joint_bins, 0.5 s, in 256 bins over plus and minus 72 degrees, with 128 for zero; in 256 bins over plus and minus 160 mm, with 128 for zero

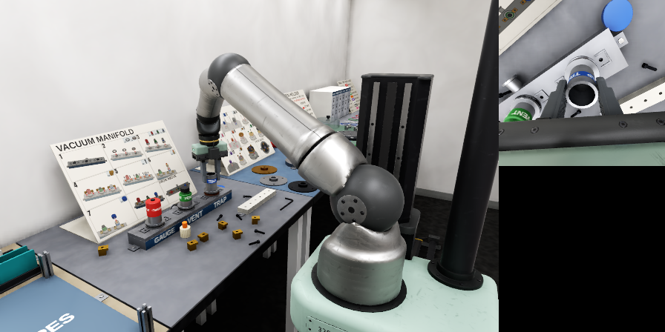R joints 100 56 -34 69 31 64 -16, -264 -574 96, 0 0 -100, -87 49 0, 37. Torso joints 512. Base. Camera 582 109 494, -81 -50 -31, -53 85 -1

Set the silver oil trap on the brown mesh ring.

128 129 128 128 128 127 128 0 128 128 128 128
